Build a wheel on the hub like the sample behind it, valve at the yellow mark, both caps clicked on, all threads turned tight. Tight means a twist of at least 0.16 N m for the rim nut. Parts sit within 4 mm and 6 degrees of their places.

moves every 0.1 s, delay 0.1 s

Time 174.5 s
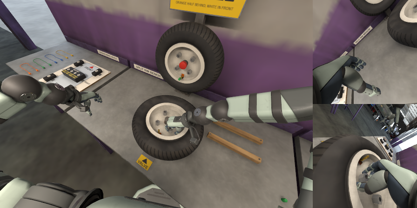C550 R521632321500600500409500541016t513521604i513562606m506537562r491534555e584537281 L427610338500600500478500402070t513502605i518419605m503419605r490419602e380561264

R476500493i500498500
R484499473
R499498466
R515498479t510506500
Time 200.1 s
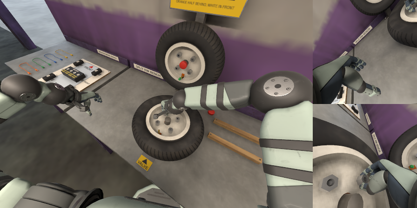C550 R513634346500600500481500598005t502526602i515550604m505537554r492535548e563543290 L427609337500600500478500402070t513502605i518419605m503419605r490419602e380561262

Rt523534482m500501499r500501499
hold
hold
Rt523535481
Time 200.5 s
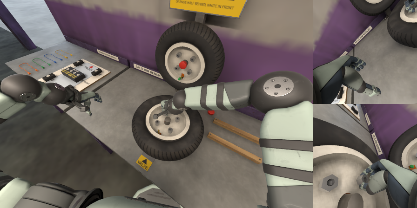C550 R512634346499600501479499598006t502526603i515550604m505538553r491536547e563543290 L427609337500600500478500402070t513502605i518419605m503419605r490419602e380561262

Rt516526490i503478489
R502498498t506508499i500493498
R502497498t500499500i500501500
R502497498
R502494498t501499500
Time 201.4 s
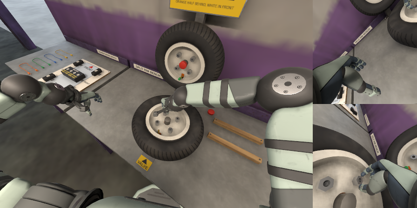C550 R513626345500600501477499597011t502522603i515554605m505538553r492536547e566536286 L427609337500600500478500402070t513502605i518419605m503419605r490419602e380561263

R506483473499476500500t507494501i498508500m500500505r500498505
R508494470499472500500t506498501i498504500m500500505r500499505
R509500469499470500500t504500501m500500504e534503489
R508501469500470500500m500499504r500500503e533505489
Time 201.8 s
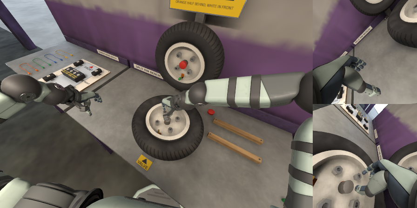C550 R515620336500600500450500586022t510515604i513563605m505537558r492534553e576533282 L427609337500600500478500402070t513502605i518419605m503419605r490419602e380561263

R507500468500470500500e527505490
R507503469499472499500e521505492
R506514475499477499500t501500500
R504526482499484500500
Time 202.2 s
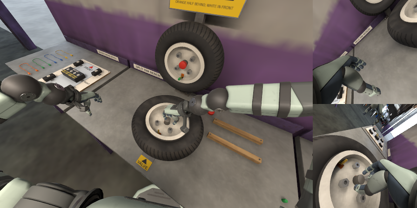C550 R518622322500600500416500554022t512516605i513563605m505536562r492534555e588536277 L427609337500600500478500402070t513502605i518419605m503419605r490419602e379561263

R503529491500492500500
R502524496500497500500
R501513498
hold
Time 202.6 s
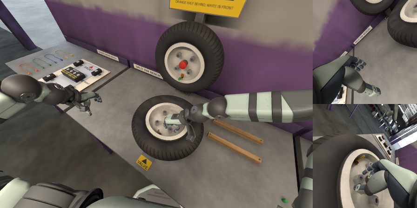C550 R518632319501600500410501545022t513516605i513563605m505536562r492534555e589541280 L427609337500600500478500402070t513502605i518419605m503419605r490419602e379561263

hold
R501500499
hold
hold
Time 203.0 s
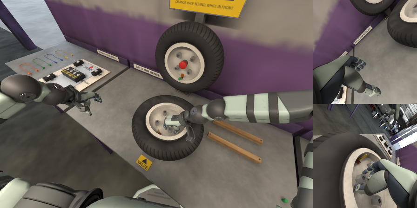C550 R518633319501600500411501545022t513516605i513563605m505536562r492534555e589542281 L427609337500600500478500402070t513502605i518419605m503419605r490419602e379561263

hold
hold
R500500499500502500500t500503500i500499500
R499501500500504500500t500506500i500495500
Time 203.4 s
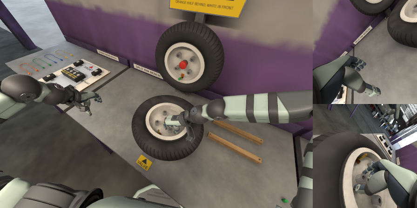C550 R518633319501600500411501546021t513516605i513563605m505536562r492534555e589542281 L427609337500600500478500402070t513502605i518419605m503419605r490419602e379561263

R499501500500504500500t500509500i500492500
R500500499500505500500t500511500i500489500
R501499499501512500500t500506500i501489500
R500499499501521500500t501508497i501494498r500500499
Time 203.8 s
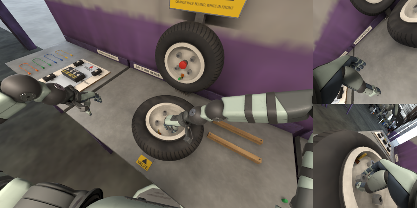C550 R518633319501600499414501552011t513522605i513554606m505536562r492534555e588542281 L427609337500600500478500402070t513502605i518419605m503419605r490419602e379561263

R500499499501526500500t502521492i503484493m500500498r500500498
R500499499501528500500t503523491i503483492m500500497r500500497
R500498499501527501500t503515495i502489496e481493505
R500498499501525501500t505518493i502486494m500500497r500500498
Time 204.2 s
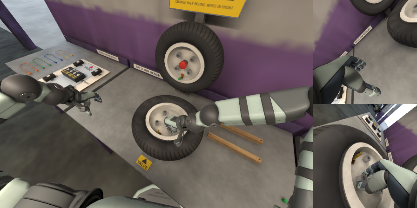C550 R518634319501600500439501579008t510524604i514552604m505537560r492534553e583539282 L427609337500600500478500402070t513502605i518419605m503419605r490419602e379561263

R501498500501522500500t507522492i502483493m500500497r500500498
R501498500501521500500t509525490i502480491r500500498
R501497499500520500500t511529488i503477489m500500497r500500498
R501497499500519500500t512532484i503475486r500500498
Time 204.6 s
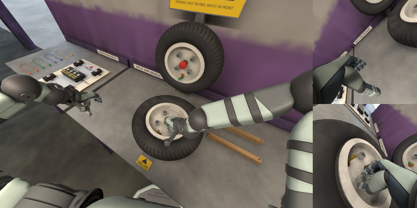C550 R518634319500600500470500595006t506525603i516551604m505537556r492534551e571535284 L427610337500600500478500402070t513502605i518419605m503419605r490419602e379561263

R500498499501515500500t513533484i502473485m500500498r500501498
R501497499501510500500t516532484m500500498r500501498
R502497499500508500500t518532483m500501498
R502497499500507500500
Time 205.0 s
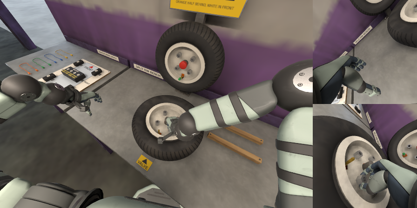C550 R518634319500600500484500599005t503526603i515551604m505537554r492535548e565533285 L427610337500600500478500402070t513502605i518419605m503419605r490419602e380561263

R502497499500507500500t519533483r500501499
R501499498500499500500
Rt521533483r500501499
hold
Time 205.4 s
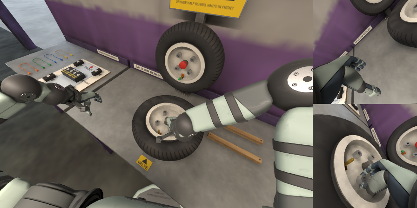C550 R518634319500600500487500599006t504526603i516551604m505538553r492536547e563533285 L427609337500600500478500402070t513502605i518419605m503419605r490419602e380561263

Rt521533482
hold
Rt516529487i502477489
Rt508511498i500491497
R501497499t500499500i501500500
R501497499i500501500
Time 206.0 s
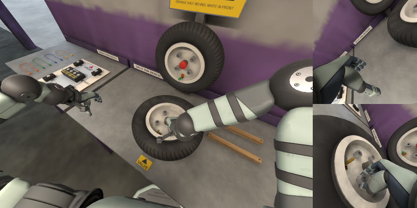C550 R518634319500600500486500599007t503525603i516552604m505538553r492536547e563533285 L427610337500600500478500402070t513502605i518419605m503419605r490419602e380561263

R501495499t501499500
R501486498
R502474499500501500500t501498500i500502500
R508464501500502500500t503493500i499507500m500499502r500499502
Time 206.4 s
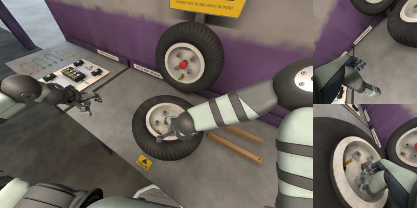C550 R518631319500600500487500599010t503523603i516554605m505538553r492536547e563531283 L427610337500600500478500402070t513502605i518419605m503419605r490419602e380561263

R517460504500504500500t506489501i499513501m500500505r500499504
R536471512500508500500t506488501i498515501m500500505r500498506
R554486519500512500500t505489501i498515501m500500505r500499505e539501487
R563496525500514500500t503489501i498513500m500500505r500499504e542510491
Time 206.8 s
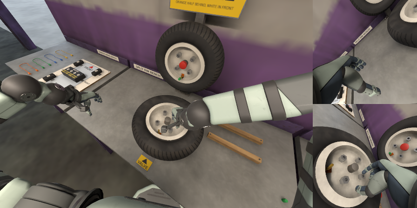C550 R526617322500600500493500600025t509514604i515565605m505537557r492534551e572523275 L427609337500600500478500402070t513502605i518419605m503419605r490419602e380561263

R565499528500513500500t502492500r500500503
R562500531500512500500
R560500534500511500500i500500499m500500501
R556506536501509500500t501499500i500499500
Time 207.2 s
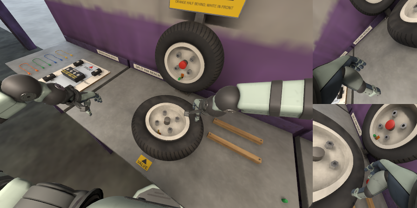C550 R554617335500600499514501599042t512503604i513578605m505537562r492534555e590529270 L427609337500600500478500402070t513502605i518419605m503419605r490419602e379561263

R554515537501508499500i500499500
R551527535500508499500
R546536532500507500500
R541540528501506500500
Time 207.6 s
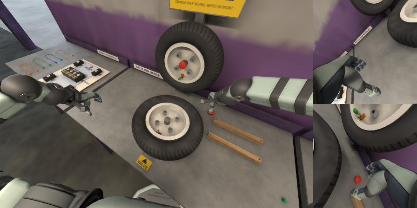C550 R576625351500600499526501597042t513502604i513577605m505537562r492534555e594540275 L427609337500600500478500402070t513502605i518419605m503419605r490419602e379561263

R536538525501505500500
R527530518501504500500
R518521512501503500500
R509510506501502500500
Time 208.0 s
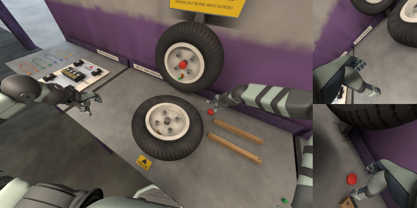C550 R590639360500600499532500595042t513502604i513577605m505537562r492534555e594551281 L427609337500600500478500402070t513502605i518419605m503419605r490419602e379561262

R503503501
hold
hold
hold
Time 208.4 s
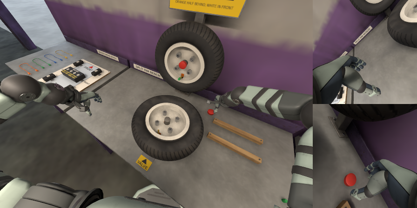C550 R592641361500600500533500594042t513502604i513577605m505537562r492534555e594552282 L427609337500600500478500402070t513502605i518419605m503419605r490419602e379561263

hold
R500509503
R500519506
R499527506
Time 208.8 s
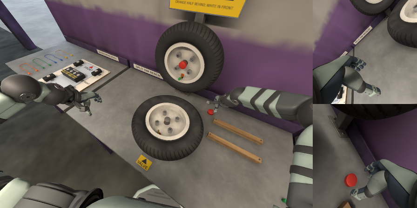C550 R592644362500600500533500594042t513502604i513577605m505537562r492534555e594553283 L427609337500600500478500402070t513502605i518419605m503419605r490419602e379561263

R500529505
R500526502
R500519499
R500509498
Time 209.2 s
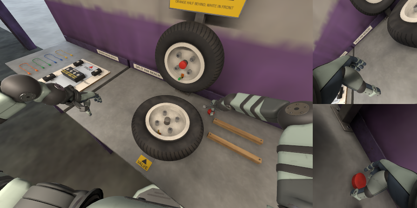C550 R591656364500600500533500594042t513502604i513577605m505537562r492534555e591562287 L427609337500600500478500402070t513502605i518419605m503419605r490419602e379561262

hold
hold
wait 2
Rt500503500i500496500
Rt500507500i500493500
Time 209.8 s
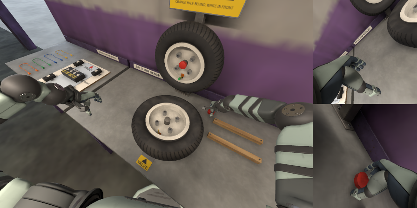C550 R591657364501600500533500594042t513502604i513577605m505537562r492534555e591563287 L427609337500600500478500402070t513502605i518419605m503419605r490419602e379561263

Rt500510500i500490500
Rt500511500i500489500
R501500499t500510500i500490500
Rt500504500i500495500
